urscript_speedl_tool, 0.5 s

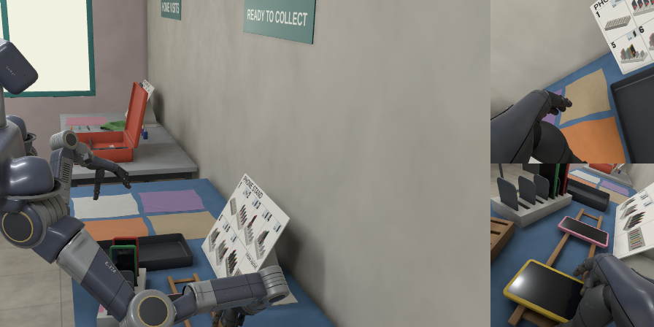R -34 794 1185, -32 94 -12, -32 1 95, 58, tips 15 -3 124, 15 96 126, 6 44 74, -10 40 66, -22 39 60. L -425 618 1738, 14 98 11, -78 17 -60, 96, tips 15 12 123, 21 -106 124, 4 -106 125, -13 -107 122, -28 -104 102. Base. Camera 820, 1 28 96, 100 -4 0

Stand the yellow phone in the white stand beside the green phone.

speedl(in_tool([0.000, 0.000, 0.000, 0.00, 0.00, 0.00]), a=5) # right
rq_move(173) # right
set_thumb([0.002, 0.055, -0.002]) # right
set_index([0.002, -0.053, -0.002]) # right
set_middle([0.000, 0.000, -0.006]) # right
set_ring([0.000, 0.001, -0.003]) # right
set_little([0.002, 0.000, -0.004]) # right
speedl(in_tool([0.000, 0.000, 0.000, 0.00, 0.00, 0.00]), a=5) # left
rq_move(0) # left
set_thumb([0.000, 0.000, 0.000]) # left
set_index([0.000, 0.000, 0.000]) # left
set_middle([0.000, 0.000, 0.000]) # left
set_ring([0.000, 0.000, 0.000]) # left
set_little([0.000, 0.000, 0.000]) # left
set_base([0.000, 0.000, 0.000])
